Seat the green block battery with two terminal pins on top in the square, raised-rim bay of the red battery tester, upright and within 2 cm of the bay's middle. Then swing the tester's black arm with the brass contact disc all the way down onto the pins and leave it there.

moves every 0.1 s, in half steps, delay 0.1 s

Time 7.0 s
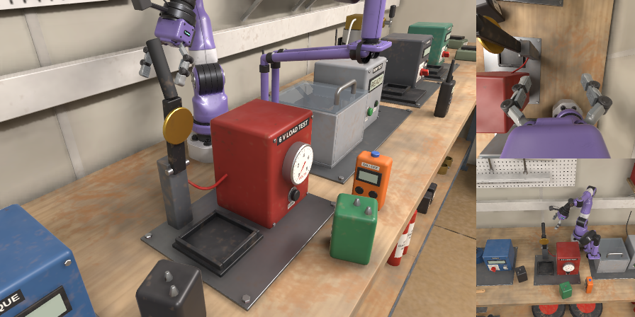C528 R459544413467586462417493555082

hold
R513500488501490499500
R536502471504472499500
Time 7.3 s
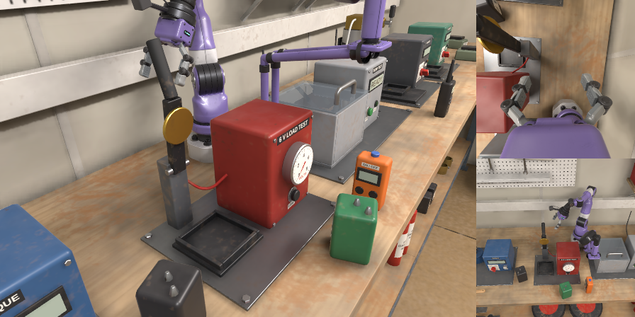C528 R460544412469587461415493553082

R555504457507456499500
R568504448509448498500
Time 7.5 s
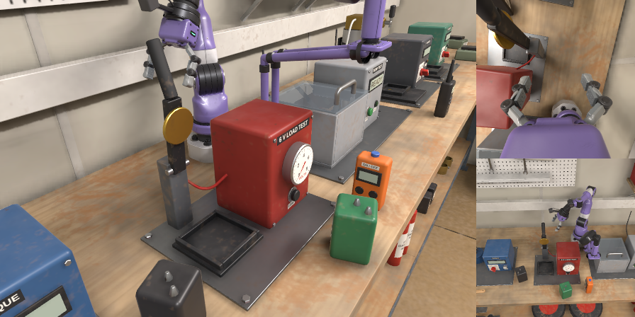C528 R464544409473587459410492543082

R579504444511442498500
R584504441511440498500
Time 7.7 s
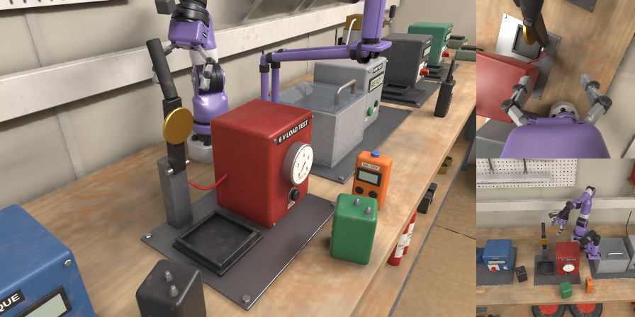C528 R472544403482589459403491524082

R589506440509438498500
R590510442507438496500
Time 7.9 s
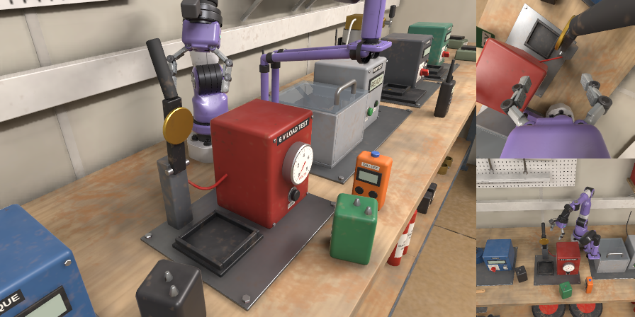C528 R483545394493591460401491495082

R590512445506440495500
R590516445503440495500
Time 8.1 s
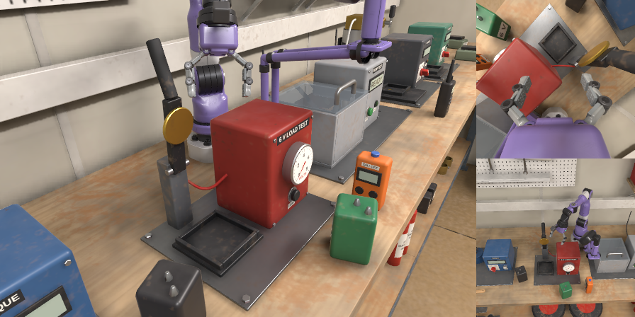C528 R491546390501592462403492478082

R590520445503438495500
R590526447503438495500
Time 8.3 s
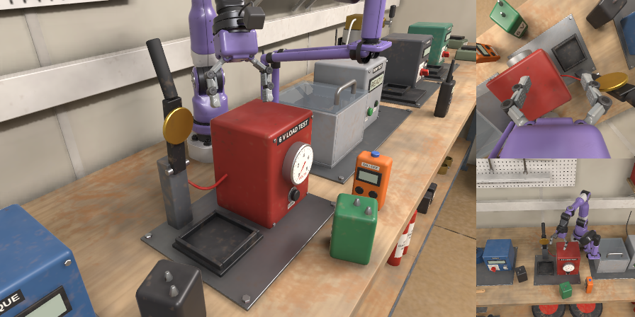C528 R503549382512593466413494452082

R587532450502440493500
R586536453502440493500
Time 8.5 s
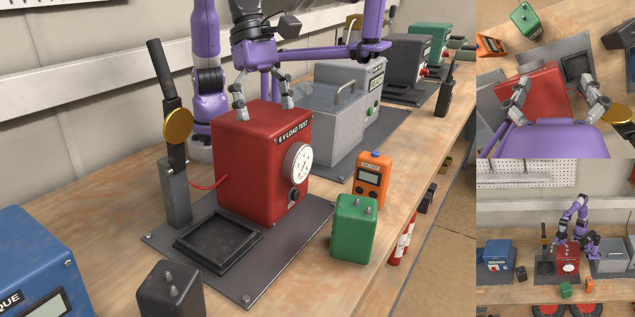C528 R510551378519594470422495437082

R585542454502444493500
R582550457500446494500
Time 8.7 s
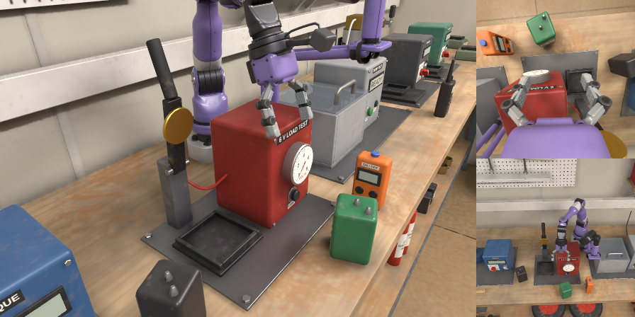C528 R520556373526593476438498422082

R576560462500454494500
R569570466500462494500
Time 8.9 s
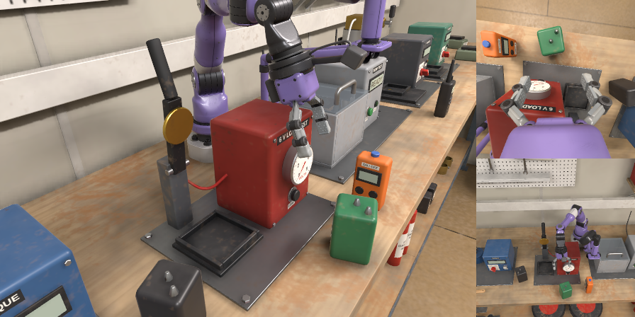C528 R530563367533593484457500410082

R557566474499472496500
R541556483497482497500
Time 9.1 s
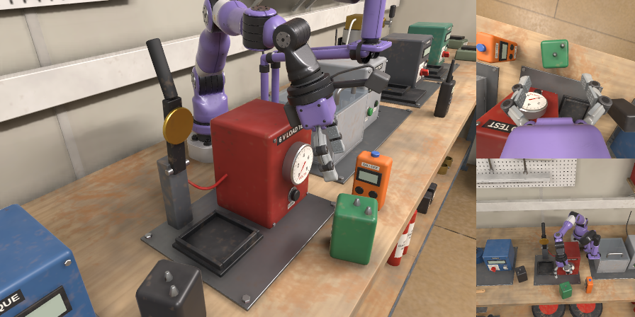C528 R535569365535593488466500406082

R525536489499490499500
R510514496
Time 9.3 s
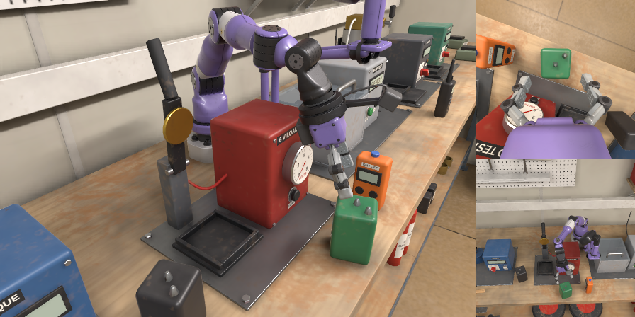C528 R539575363536593489472500404082

hold
hold
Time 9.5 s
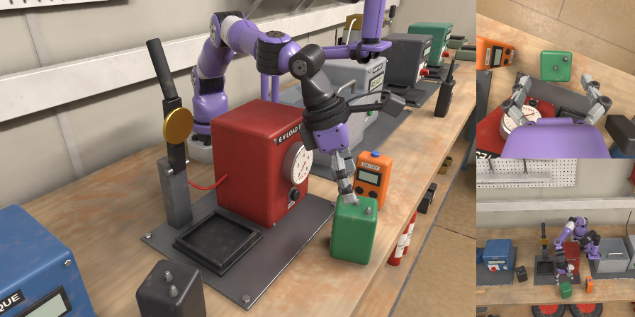C528 R540576363536593489472500404082

R501504499
R510524496
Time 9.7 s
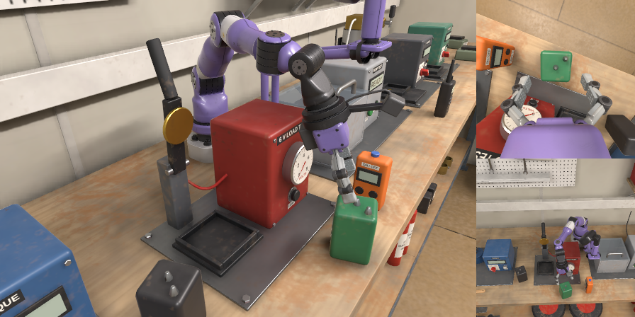C528 R540576363536593489472500404082

R519544494
R522554494
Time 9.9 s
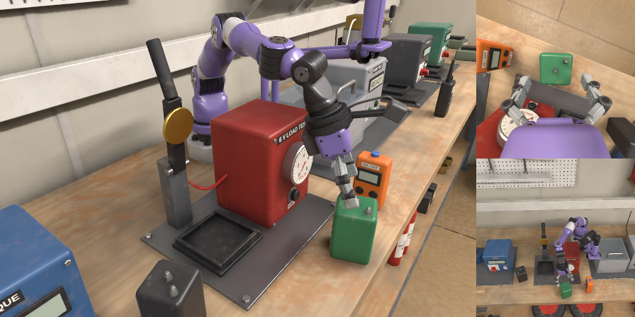C528 R541579363536593489472500404082

R523556493
R519548494
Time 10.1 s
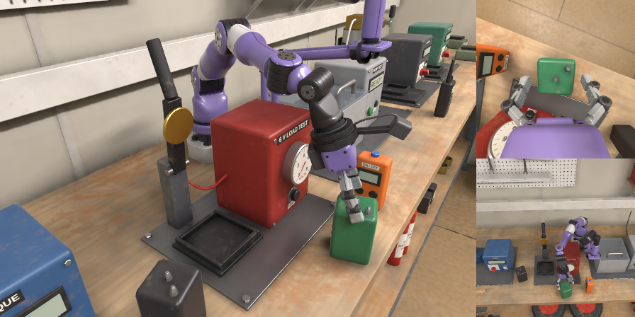C528 R544585362536593489472500404082

R513534497
R509516498
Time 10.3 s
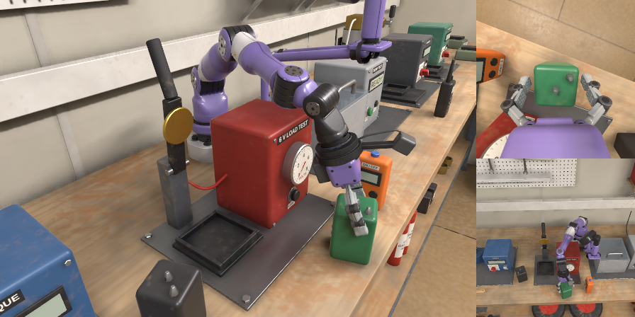C528 R546590361536593489472500404082

hold
hold
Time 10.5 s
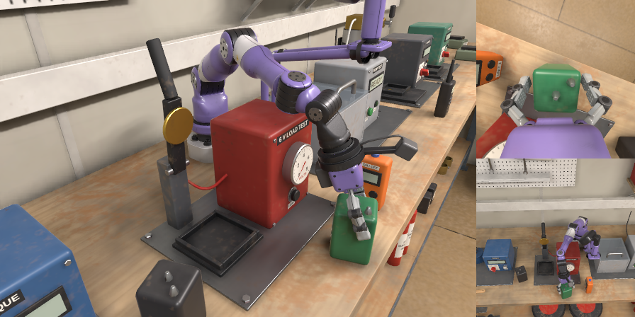C528 R546592361536593489472500404082

R499500499500502500473
hold
hold
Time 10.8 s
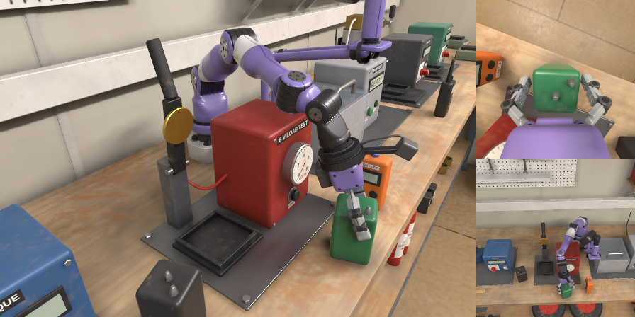C528 R546592361536593489471500404082

hold
hold
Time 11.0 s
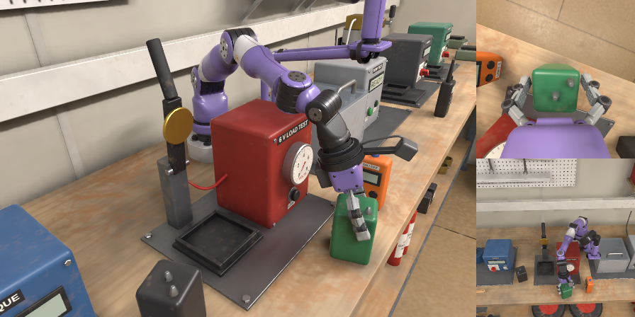C528 R546592361536593489471500404077

hold
hold
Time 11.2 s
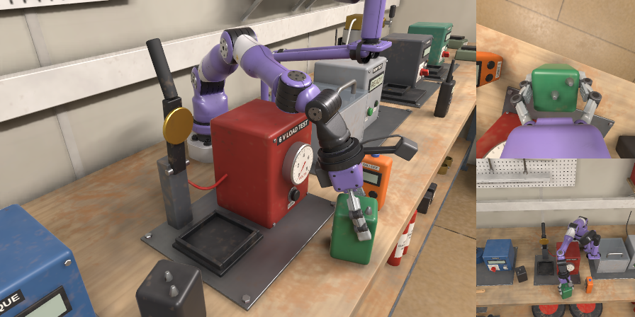C528 R546592361536593489471500404067

hold
R494472500494488502500
R489442499488472508500
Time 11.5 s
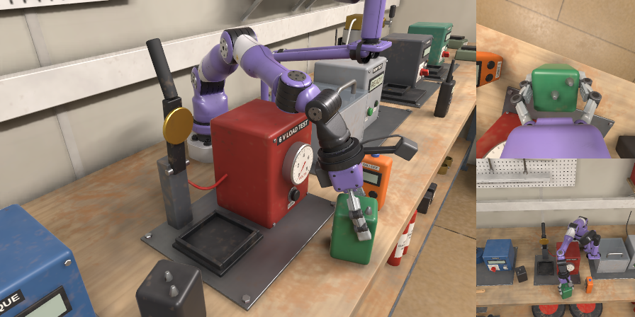C528 R546591361536593489472499404067

R479432494478452514500
R469442492472434520490
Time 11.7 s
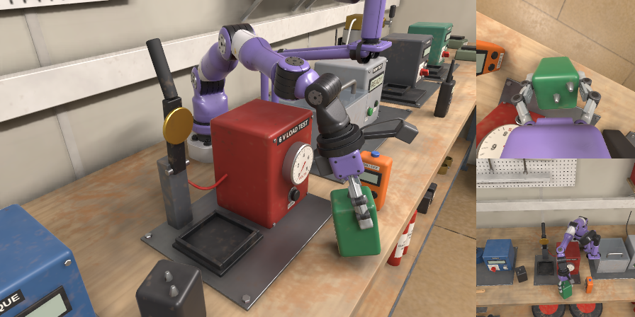C528 R544584361534593488486493401066

R464450492470426521490
R464460489470428521490
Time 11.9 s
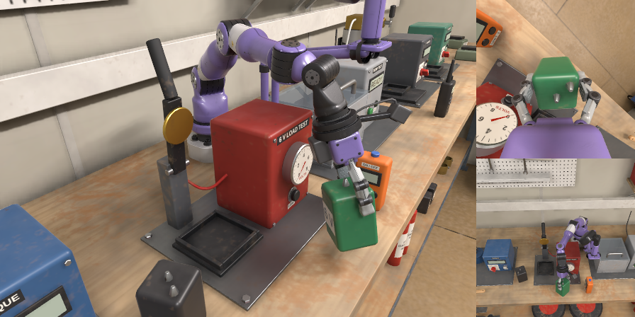C528 R541579360530594486514482403066

R464470489472430522500
R464476492475432523500
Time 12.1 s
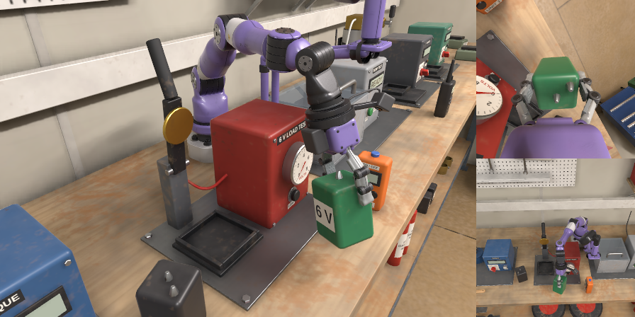C528 R537575359527595483541473413066

R464478492477434523500
R462480491479434521500
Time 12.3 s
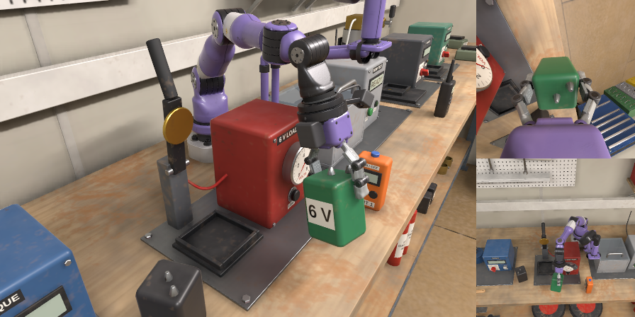C528 R533573358523595481564470429066

R462482491480432523500
R462484491480432526500
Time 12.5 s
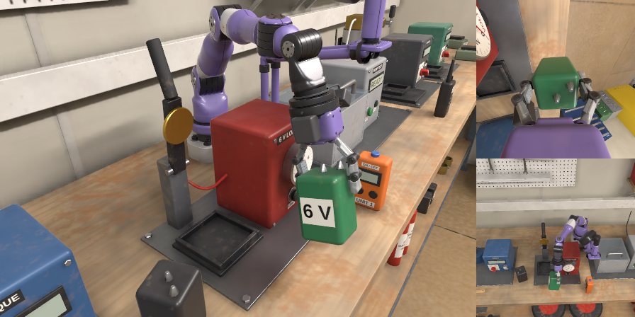C528 R528571357520596479582472450066

R461484492482434524500
R459486493484434525500
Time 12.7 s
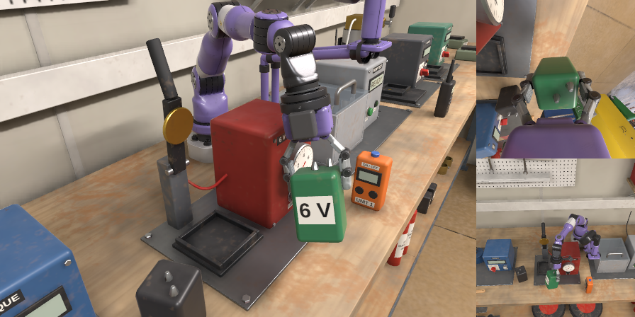C528 R523570356516596477596479481066

R461488495486432526500
R461490495486432526500
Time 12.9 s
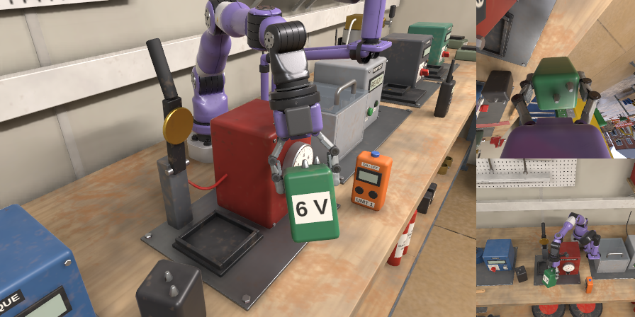C528 R520569355514596476599486501066

R459490496487432528500
R459492496490432528500
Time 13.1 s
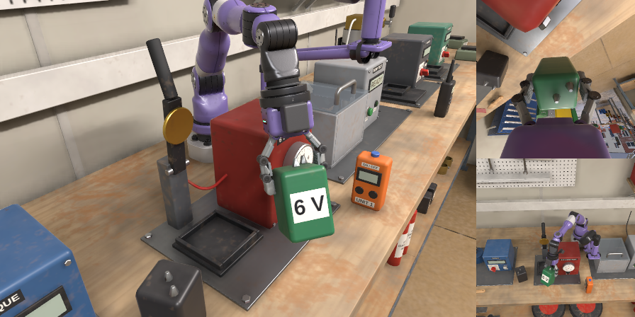C528 R515568355511596474596496527066

R459494499491432529500
R459494502494432529500
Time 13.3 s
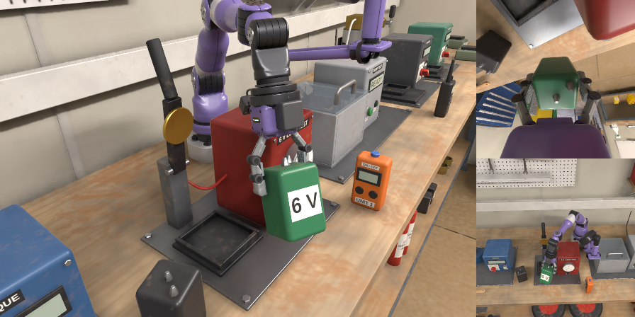C528 R510568354507596474586507551066

R460496503497432530500
R460498506498432531500
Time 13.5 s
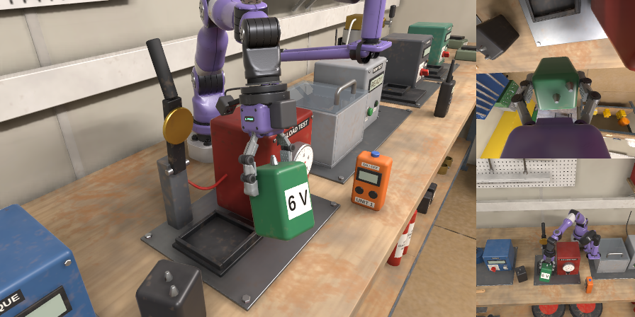C528 R506567355503596474568517571066

R460500509498430531500
R460500512501430531500
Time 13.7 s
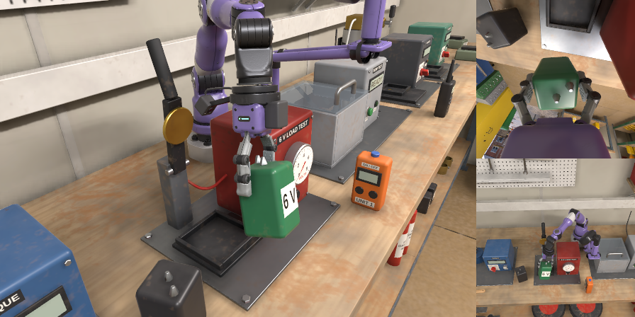C528 R501568355499596474545524586066

R458502516504430531500
R459506517505428533500
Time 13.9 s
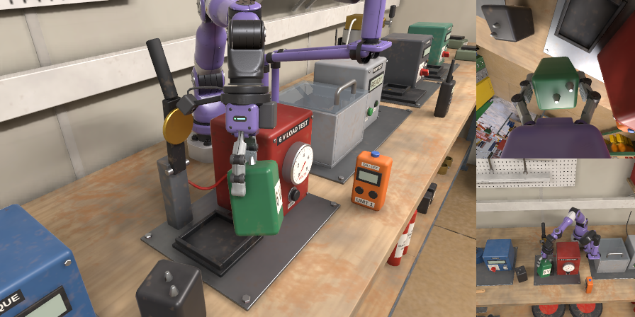C528 R495568357493596474510527596066

R459510520506426534500
R459514523508426536500
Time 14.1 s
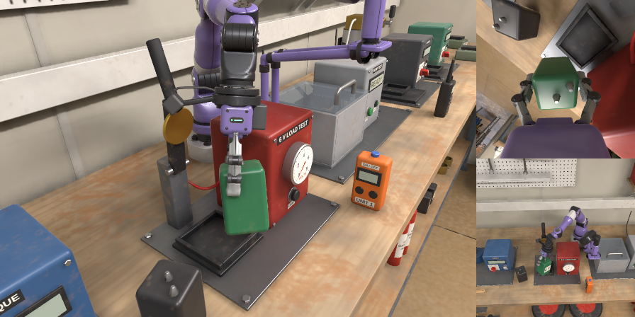C528 R492569359489596473487525596066

R459520523509426537500
R462530520511426536500
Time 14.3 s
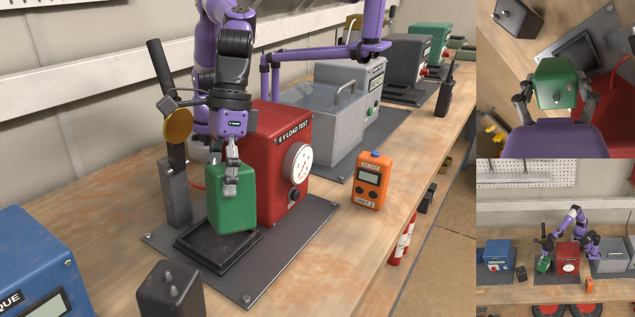C528 R486572362482594472451516586066

R471538518511438530500
R481542514509456522500
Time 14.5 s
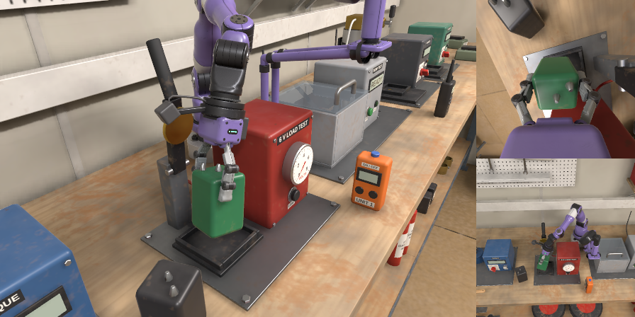C528 R483576363479593471434508574066

R491526508505476512500
R497506503
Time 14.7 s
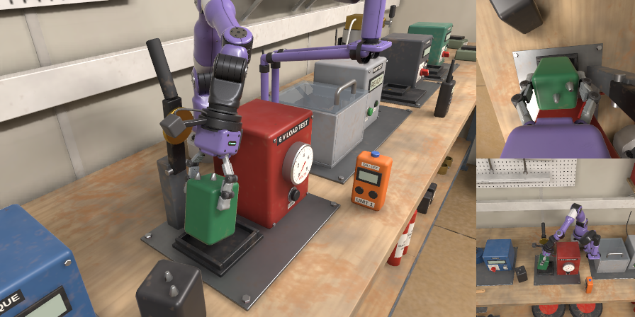C528 R481581365476592470423500564066

hold
R500496500500500500500
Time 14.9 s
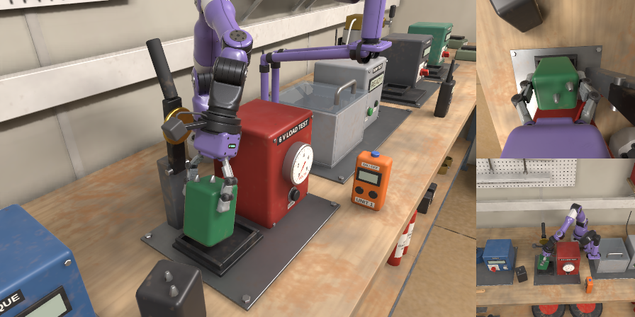C528 R481581365476592471423500563066

hold
R501498501
R503500503506500495500
R503502503513500488500
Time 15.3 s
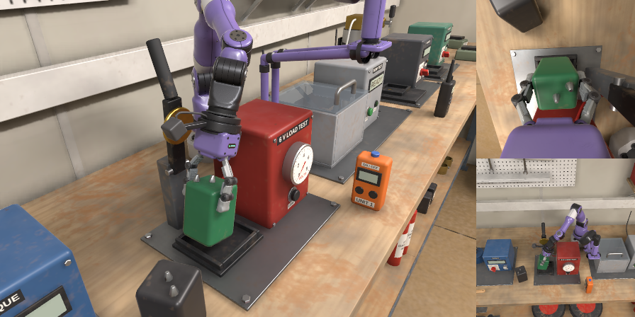C528 R481581365476592471423500563066

R503504503518500484500
R501506504519500483500
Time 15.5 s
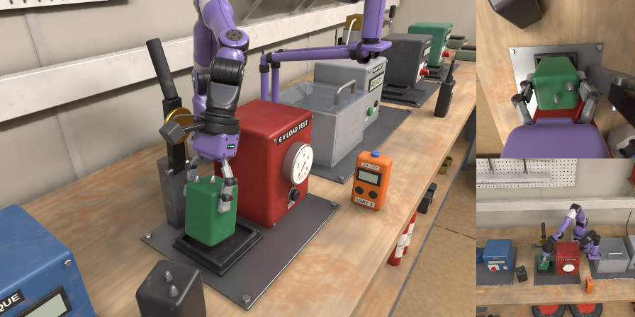C528 R481581365481596477423500563066

R501506504516500485500
R503504503513500491500
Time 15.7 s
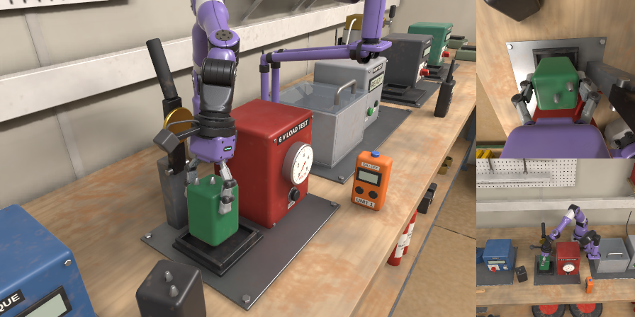C528 R482582366488598484423500563066

hold
R500496500501500499500
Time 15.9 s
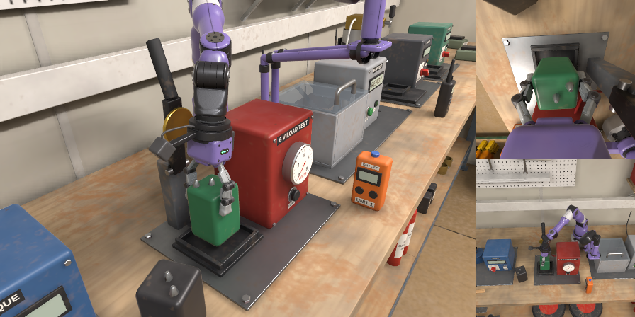C528 R482583366490599488423500563066

hold
hold
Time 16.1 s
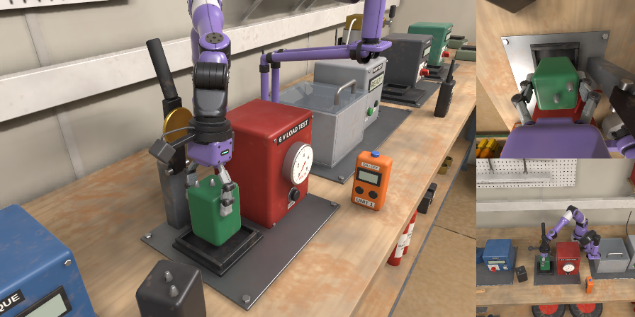C528 R482583366491599489423500563066

R500508500
R500520500
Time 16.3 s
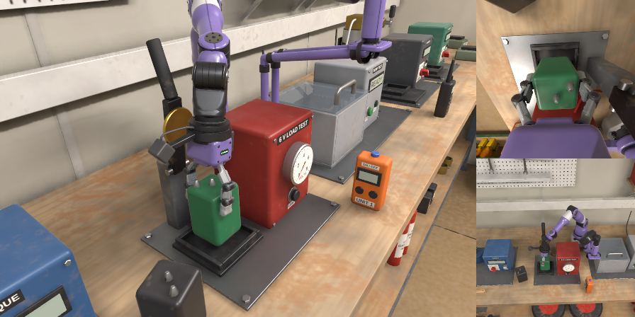C528 R482583366491599489423500563066

R500520500
R501514501
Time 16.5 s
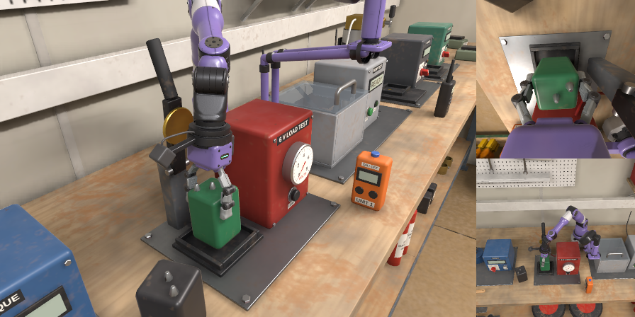C528 R482586366490599489423500563066

hold
hold
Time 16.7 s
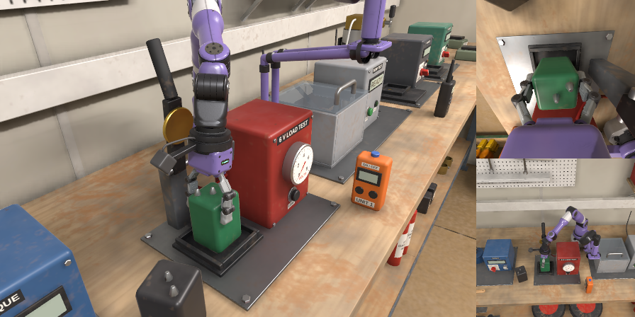C528 R482587366490599489423500563066

hold
R500502500499500499516
hold
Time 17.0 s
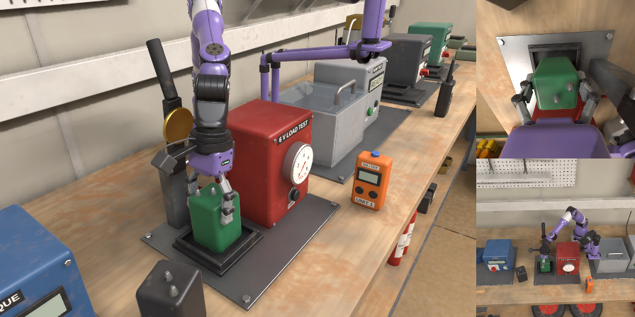C528 R482587366490599489423500563066

hold
hold
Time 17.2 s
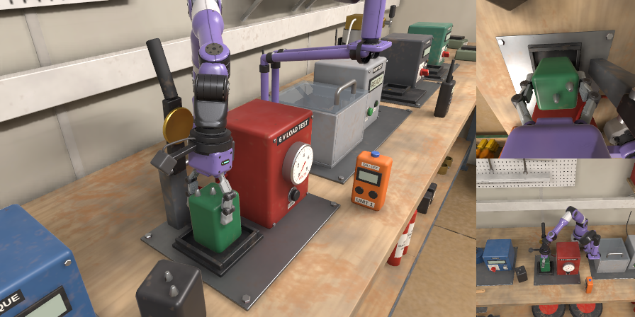C528 R482587366491599489423500563066

hold
hold
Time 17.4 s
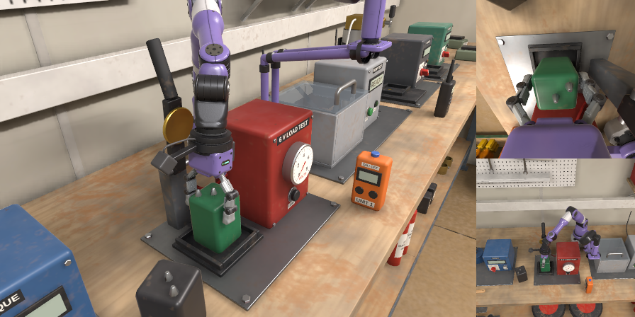C528 R482588366491599488423500563079

hold
hold
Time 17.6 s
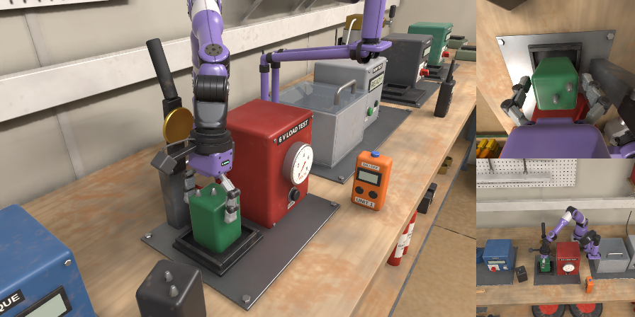C528 R482588366491599488423500563082

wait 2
R504472502500502500500
R510440502501508499500
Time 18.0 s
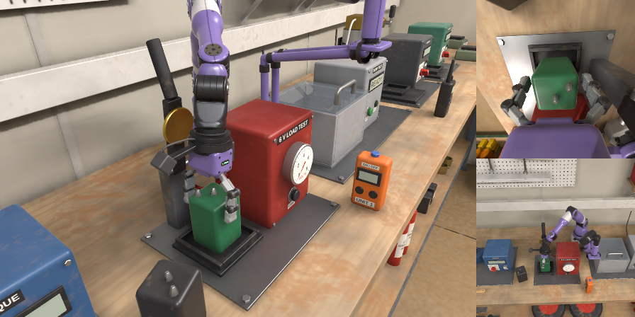C528 R482588366491599488423500563082

R519418497499518496500
R526408490496530490468
